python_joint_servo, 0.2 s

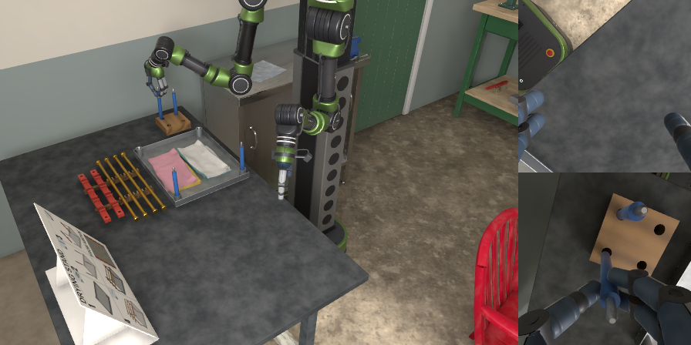R joints 27 3 122 -23 -91 -150, 431 -452 963, 0 -1 -100, -42 91 -1, 4, tips 0 -10 145, 12 11 147, -12 11 146. L joints 24 -13 137 -13 -86 -163, 369 375 962, 1 0 -100, 71 70 0, 113, tips 0 66 146, 12 -64 146, -12 -64 147. Torso joints 654. Base. Camera 1122 1303 1918, -46 -65 -61, -82 58 0
right.servo_j([0.478, 0.052, 2.124, -0.408, -1.583, -2.614])
right.gripper.move(0.004)
right.move_thumb(0.000, -0.010, 0.145)
right.move_index(0.012, 0.011, 0.147)
right.move_middle(-0.012, 0.011, 0.146)
left.servo_j([0.419, -0.220, 2.396, -0.226, -1.509, -2.840])
left.gripper.move(0.113)
left.move_thumb(0.000, 0.066, 0.146)
left.move_index(0.012, -0.064, 0.146)
left.move_middle(-0.012, -0.064, 0.147)
torso.move(0.654)
base.move(0.000, 0.000, 0.000)

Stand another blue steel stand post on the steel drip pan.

right.servo_j([0.469, 0.081, 2.150, -0.414, -1.637, -2.629])
right.gripper.move(0.000)
right.move_thumb(0.000, 0.004, 0.138)
right.move_index(0.012, -0.001, 0.142)
right.move_middle(-0.012, 0.000, 0.141)
left.move_thumb(0.000, 0.065, 0.146)
